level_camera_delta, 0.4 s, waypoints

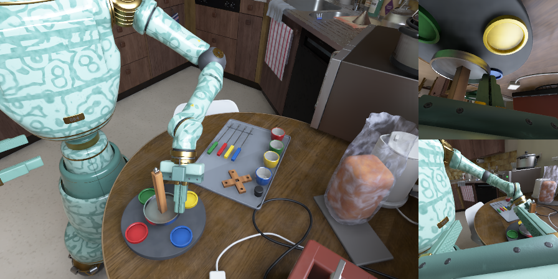R -391 386 420, 72 7 69, 69 -11 -71, 110. L -72 582 416, -6 77 -63, 99 -4 -15, 2. Base. Camera 648, 1 64 77, 100 -1 0

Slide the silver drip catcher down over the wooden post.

R501501500 L500506500500500500498 B500500500
